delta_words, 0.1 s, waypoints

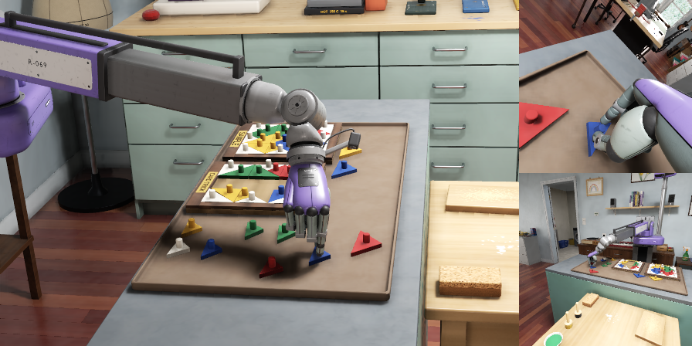R 60 658 1317, 0 100 0, -3 0 -100, 0, tips 15 36 122, 15 65 123, 7 36 87, -8 31 78, -18 32 70. Base. Camera 688, -2 37 93, 100 6 0

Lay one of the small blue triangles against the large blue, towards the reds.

R down 1 open 1t500506500i501495499m500500500r500500500l500500500 B500500500
